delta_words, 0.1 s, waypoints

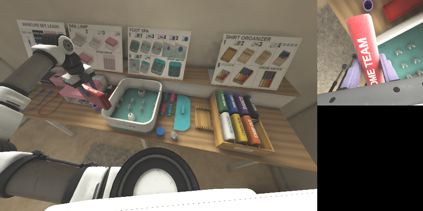R -348 380 394, -1 100 0, 46 0 89, 39. Base. Camera 643, 0 78 62, 100 0 0

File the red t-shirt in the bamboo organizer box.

R right 57 down 1 near 7 cw 9 close 13 B500500500
